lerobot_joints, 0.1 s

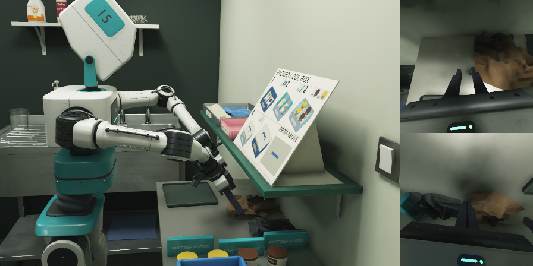R joints 85 14 -111 83 -129 60 85, 604 -39 46, 54 2 -84, -3 100 0, 2. L joints 94 29 -120 91 -124 56 -89, 614 181 60, 52 10 -85, 19 -98 0, 30. Torso joints 409. Base. Camera 301 -1349 673, 11 97 -24, 99 -11 1
{"right_j1.pos": 84.9, "right_j2.pos": 14.0, "right_j3.pos": -110.8, "right_j4.pos": 83.4, "right_j5.pos": -128.6, "right_j6.pos": 60.0, "right_j7.pos": 85.1, "right_grip.pos": 2, "left_j1.pos": 93.9, "left_j2.pos": 28.8, "left_j3.pos": -120.4, "left_j4.pos": 90.8, "left_j5.pos": -123.9, "left_j6.pos": 56.2, "left_j7.pos": -88.8, "left_grip.pos": 23, "t1.pos": 408.5, "forward.pos": 0.0, "left.pos": 0.0, "turn_left.pos": 0.0}

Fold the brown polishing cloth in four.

{"right_j1.pos": 84.9, "right_j2.pos": 14.0, "right_j3.pos": -110.8, "right_j4.pos": 83.4, "right_j5.pos": -128.7, "right_j6.pos": 60.0, "right_j7.pos": 85.2, "right_grip.pos": 0, "left_j1.pos": 92.0, "left_j2.pos": 24.6, "left_j3.pos": -119.6, "left_j4.pos": 86.0, "left_j5.pos": -122.7, "left_j6.pos": 57.5, "left_j7.pos": -87.3, "left_grip.pos": 23, "t1.pos": 408.5, "forward.pos": 0.0, "left.pos": 0.1, "turn_left.pos": 0.0}
